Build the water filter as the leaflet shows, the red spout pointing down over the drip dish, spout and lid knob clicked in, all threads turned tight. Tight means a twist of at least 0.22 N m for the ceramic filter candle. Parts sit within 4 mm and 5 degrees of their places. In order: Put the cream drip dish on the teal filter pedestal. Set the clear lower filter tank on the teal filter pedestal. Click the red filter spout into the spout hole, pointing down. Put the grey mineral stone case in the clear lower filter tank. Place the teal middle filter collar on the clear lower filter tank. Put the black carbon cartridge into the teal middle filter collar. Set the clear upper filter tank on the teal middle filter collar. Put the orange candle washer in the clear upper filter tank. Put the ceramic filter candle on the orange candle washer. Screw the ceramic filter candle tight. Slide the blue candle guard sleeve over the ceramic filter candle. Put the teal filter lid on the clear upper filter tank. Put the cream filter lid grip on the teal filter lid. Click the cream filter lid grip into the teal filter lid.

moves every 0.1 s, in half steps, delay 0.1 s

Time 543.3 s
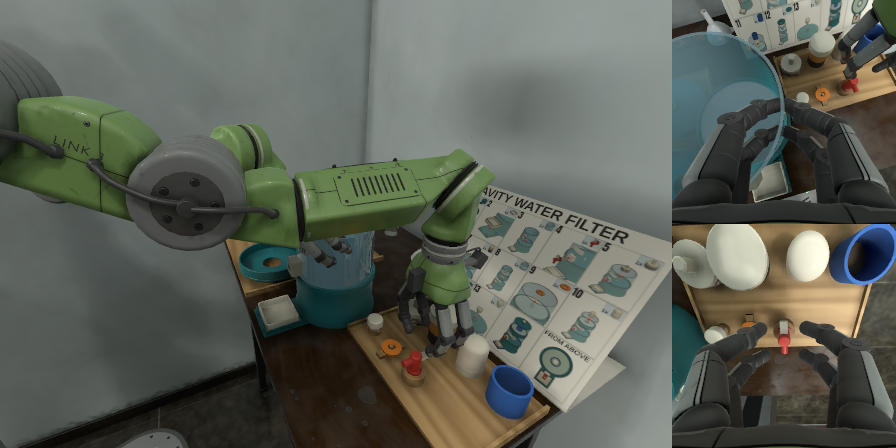C525 R537593344500600500544500410035t518474646i518525646m482526646r482475646e462524322 L500574376560579514515506401000t519504645i518493645m482493645r482505645e385534375

hold
hold
Lt499471481i500546459m500546460r500455461
Lt500486492i500530482m500532481r500472483
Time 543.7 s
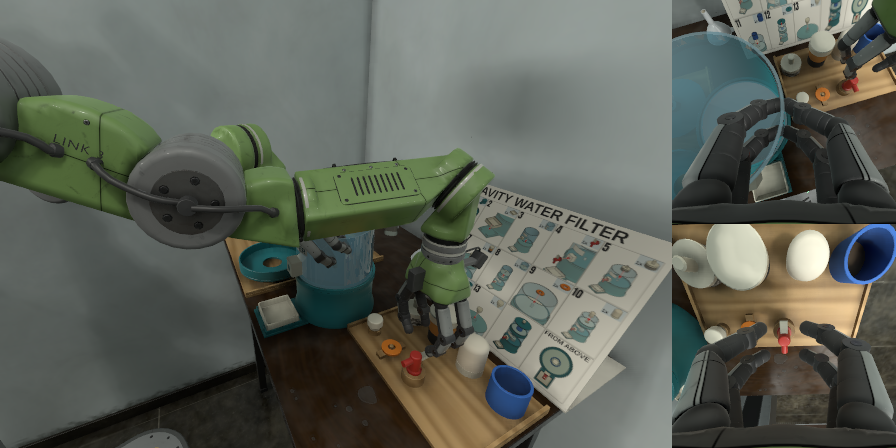C525 R537593344500600500544500410035t518474646i518525646m482526646r482475646e462524322 L500574376560579514515506401000t519504645i518493645m482493645r482505645e385534375

Lt500527507i500487505m500489504r500515506
Lt500574497i500437501m500430499r500573499
Lt500589484i500410487m500415490r500586490
Lt500565477i500422479m500422477r500576477
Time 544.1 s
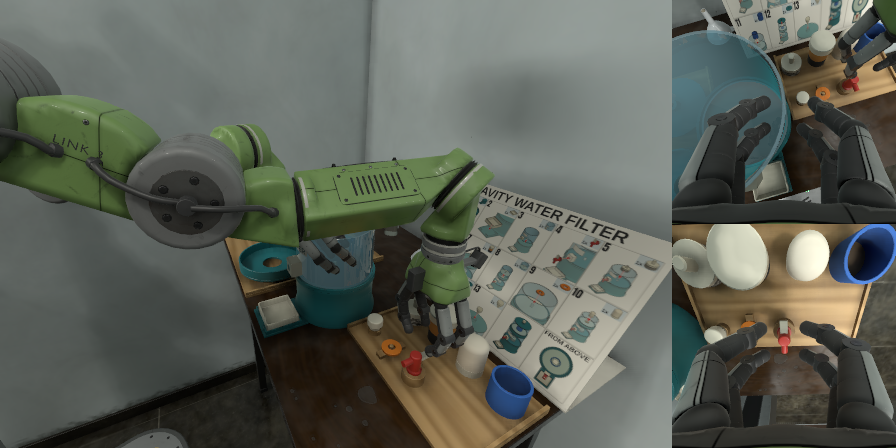C525 R536593344500600500544500410035t518474646i518525646m482526646r482475646e462524322 L499574376560579515515507401079t518554650i518459652m482456653r482544653e385534375

Lt500528484m500460479r500540479
Lt500510493i500484488m500483487r500518487
Lm500494495
Lt500505495
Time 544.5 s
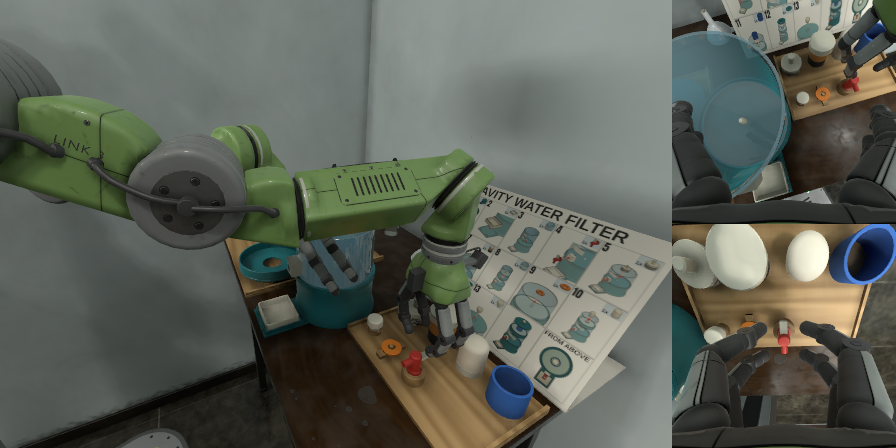C525 R537593344500600500544500410035t518474646i518525646m482526646r482475646e462524322 L500574376560579515515507401126t518599631i518399630m482399630r482601630e385534375

Lt500502497
Lt500500499
R497500499 L498496501t500500499
R497510499 L496484502
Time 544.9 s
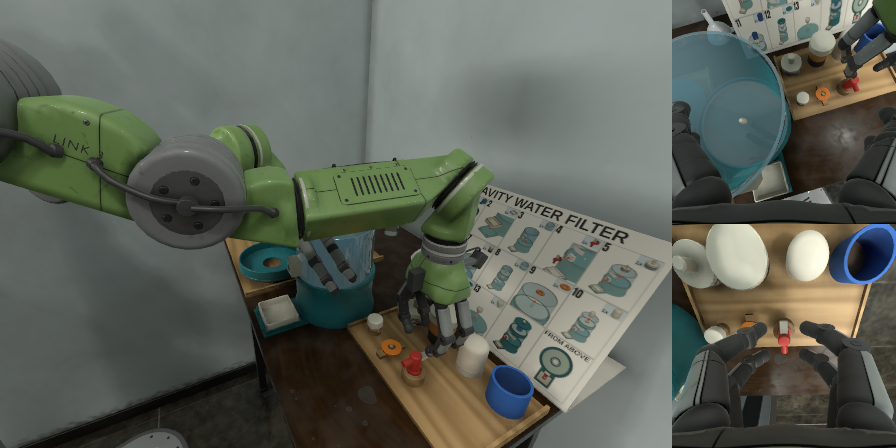C525 R537593344500600500544500410035t518474646i518525646m482526646r482475646e462524322 L499574376560579515515507401126t518601627i518399629m482398628r482601629e385534375

R497522499 L496470502500502500500
R496540502 L497456503500506500500
R496552502 L497450508498512501500
R496548502 L498456516497522499500
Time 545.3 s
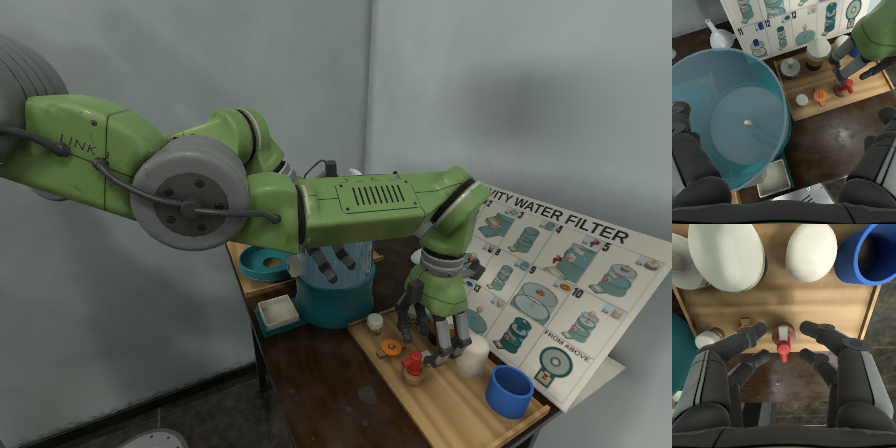C525 R536600344500600500544500410035t518474646i518525646m482526646r482475646e463525322 L499567376561579513512507401126t518601627i518399629m482398628r482601629e386533376

R498532501 L497468523497530499500
R498516501 L495472526497536499500
R496506500502500499500t500503500i500497500m500497500r500503500 L497474525497538499500
Rt500509500i500491500m500491500r500508500 L499480524496538500500
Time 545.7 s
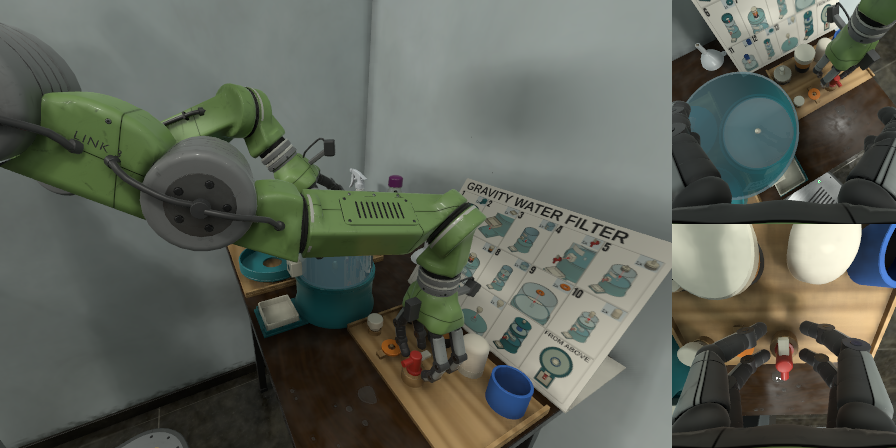C525 R537607344500600500544500410035t518474646i518525646m482526646r482475646e465525323 L499560380562578497489505401126t518601627i518399629m482398628r482601629e385532380

R497500499t500511500i500489500m500489500r500511500 L499486524496538500500
Rt500501500i500497500m500497500r500502500 L502490525496538500500
Rt500509497i500486495m500486495r500514495 L502496525496538500500
Rt500518492i500474487m500473487r500527487 L504500524497538499500
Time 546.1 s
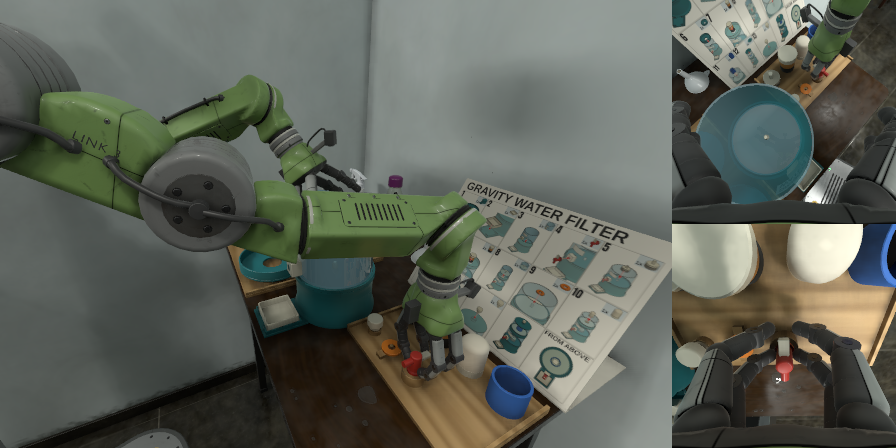C525 R537607344500600501544501410019t518482646i518517646m482518646r482482646e465525322 L500558385558578477461502408126t518601627i518399629m482398629r482601629e389530386

Rt500527487i500464479m500463479r500537479 L506506524497538499500
Rt500518490i500475485m500464479 L507508523497538499500
Rt500512494i500483491m500469484r500531484 L505512522497534499500
Rt500505497i500492496m500478490r500522490 L505522517498522501500
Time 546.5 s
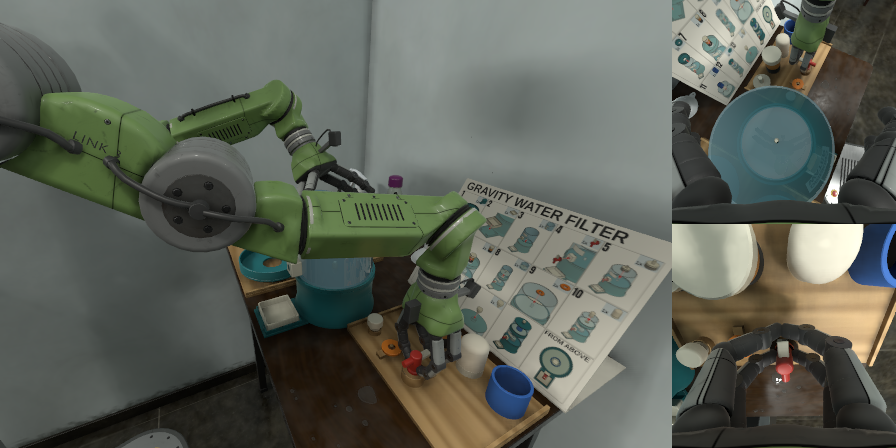C525 R537607344500600501544501410000t518493643i518503640m482515645r482485645e464525322 L501559390550577460437501423126t518601627i518399629m482398629r482601629e395525393

R496496500t500498500i500502501m500487496r500513496 L503532512498510501500
R496488500t500491502i500511504m500497499r500503499 L500534504
R496478500499500498500i500511504m500497499r500503499 L496530500
R497468499500500496500t500501500i500499500m500488496r500512496 L496524500
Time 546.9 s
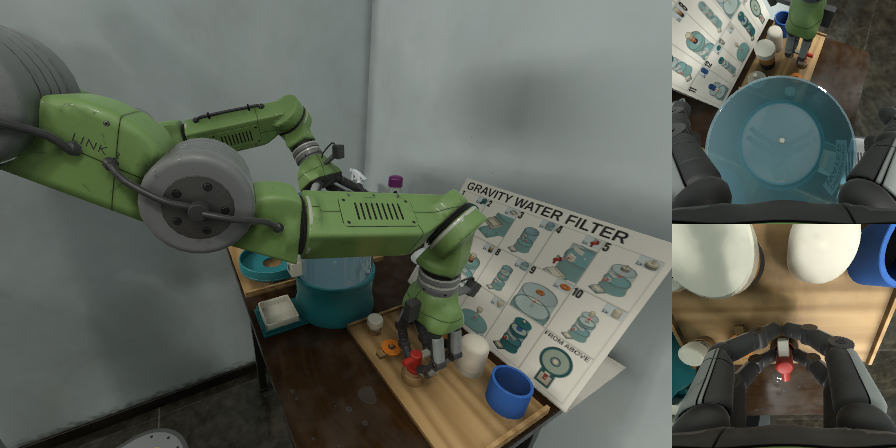C525 R537606344500600501544501410006t518487644i518509643m482516646r482484646e464526322 L502567392546576455431499428126t518600627i518399629m482398629r482601629e399523397

R500464500502500490500t500515494i500481490m500473487r500527487 L496520500
R504472500506500478500t500523488i500470481m500463478r500537478 L496520500
R507484501509500470500t500517491i500478486m500465479r500535480 L495524498
R507492501510502466500t500508496i500488494m500473487r500527487 L495524498m500502502
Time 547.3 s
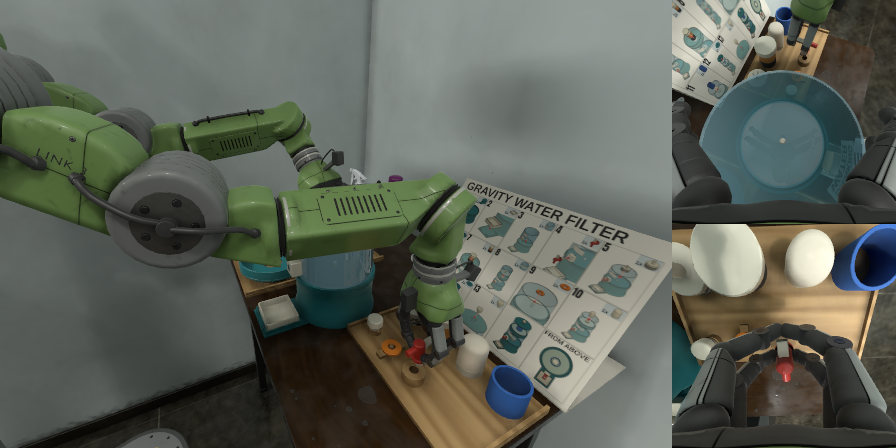C525 R538600344512599504544498410000t518493642i518503640m482515646r482485645e458529320 L503569392547576456431501428126t518601627i518399629m482396627r482602628e399523397

R509492501509502464500t500501499i500497499m500482492r500518492 L495524498m500503502
R511494500508500462500t500494502i500507503m500492497r500508497 Lm500504503
R512492502510500461500t500491503i500512504m500498499r500502499
R510494502511500463500t500494503i500509504m500495499r500504499
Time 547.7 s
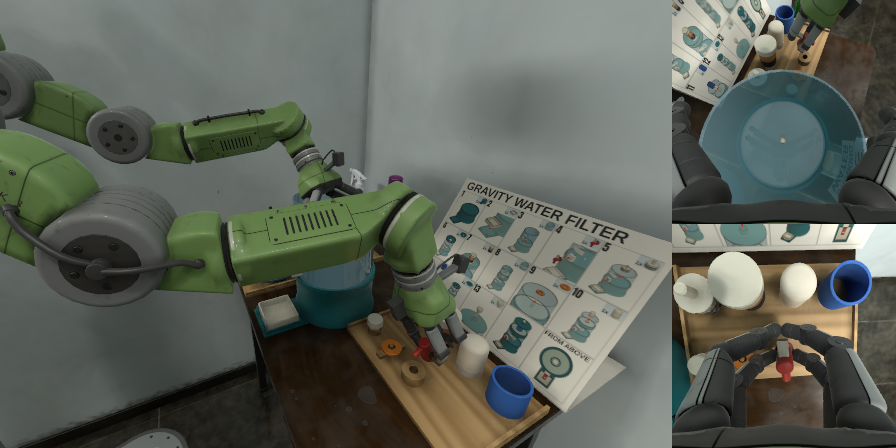C525 R541598344538592511542493409001t518489643i518506642m482516646r482485646e445537316 L503569392547577456431501428126t518601627i518399629m482397628r482603628e400523397

R511494500511500463500t500508497i500490496m500480492r500520492 Lm500503502
R511494500510500461500t500520490i500473485m500467482r500533482
R507496501510502461500t500521488i500471481m500464478r500536478 Lm500503502
R502496504511502463500t500514492i500480487m500465479r500535480 Lr500498502
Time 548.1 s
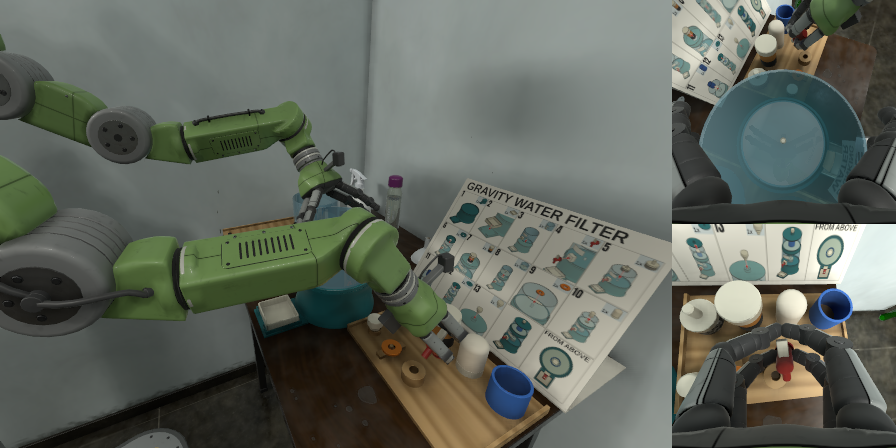C525 R544596345561577518539489409000t518493642i518503641m482515646r482486645e433542313 L503569392547577457431501428126t518601627i518399629m482398628r482604627e400523397

R493500505511500465500t500507496i500489494m500473487r500526487
R483506505513498464500t500500499i500498499m500482492r500518492
R468510507515498463500t500493502i500508503m500492497r500508497 Lr500496504
R450514510516498465500t500490503i500513505m500498499r500502499 Lr500495504
